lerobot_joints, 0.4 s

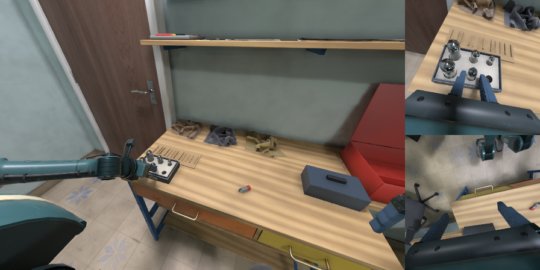R joints 98 75 -86 122 98 -99 48, 362 -316 997, 0 0 -100, 0 100 0, 110. L joints 55 90 -86 123 24 -36 -110, 442 391 849, 71 0 -70, 0 -100 0, 30. Torso joints 365. Base. Head 20 34. Camera 112 30 1311, 77 28 -57, 34 -94 0
{"right_j1.pos": 97.9, "right_j2.pos": 74.8, "right_j3.pos": -85.6, "right_j4.pos": 122.1, "right_j5.pos": 98.2, "right_j6.pos": -99.0, "right_j7.pos": 48.0, "right_grip.pos": 100, "left_j1.pos": 55.5, "left_j2.pos": 89.5, "left_j3.pos": -86.3, "left_j4.pos": 123.0, "left_j5.pos": 23.7, "left_j6.pos": -36.1, "left_j7.pos": -109.7, "left_grip.pos": 28, "t1.pos": 365.4, "forward.pos": 0.0, "left.pos": 0.0, "turn_left.pos": 0.0, "pan.pos": 20.1, "tilt.pos": 34.4}

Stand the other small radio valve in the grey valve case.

{"right_j1.pos": 97.9, "right_j2.pos": 74.7, "right_j3.pos": -85.6, "right_j4.pos": 122.1, "right_j5.pos": 98.2, "right_j6.pos": -99.0, "right_j7.pos": 48.0, "right_grip.pos": 100, "left_j1.pos": 57.0, "left_j2.pos": 93.7, "left_j3.pos": -83.8, "left_j4.pos": 129.5, "left_j5.pos": 30.5, "left_j6.pos": -38.5, "left_j7.pos": -107.8, "left_grip.pos": 25, "t1.pos": 365.3, "forward.pos": -0.2, "left.pos": 0.1, "turn_left.pos": 0.0, "pan.pos": 20.1, "tilt.pos": 34.4}
